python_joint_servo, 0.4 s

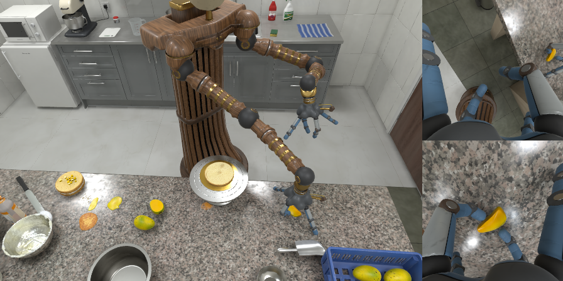R joints -19 67 61 39 -54 -89 86, 901 -205 878, -1 0 -100, -17 -99 1, 46, tips 0 -33 163, 146 0 157, 0 33 163, -145 0 159. L joints 42 72 -77 114 60 -97 -142, 715 131 1072, 34 -6 -94, 84 -43 34, 46, tips 0 33 179, 146 0 158, 0 -33 179, -146 0 158. Torso joints 372. Camera 1240 -949 2132, -56 43 -71, 64 77 -5
right.servo_j([-0.336, 1.176, 1.060, 0.682, -0.941, -1.558, 1.494])
right.gripper.move(0.046)
right.move_thumb(0.000, -0.033, 0.163)
right.move_index(0.146, 0.000, 0.157)
right.move_middle(0.000, 0.033, 0.163)
right.move_ring(-0.145, 0.000, 0.159)
left.servo_j([0.734, 1.254, -1.352, 1.990, 1.051, -1.688, -2.475])
left.gripper.move(0.046)
left.move_thumb(0.000, 0.033, 0.179)
left.move_index(0.146, 0.000, 0.158)
left.move_middle(0.000, -0.033, 0.179)
left.move_ring(-0.146, 0.000, 0.158)
torso.move(0.372)

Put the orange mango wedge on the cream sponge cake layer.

right.servo_j([-0.325, 1.173, 1.059, 0.656, -0.938, -1.540, 1.505])
right.move_index(0.147, 0.000, 0.157)
right.move_ring(-0.146, 0.000, 0.157)
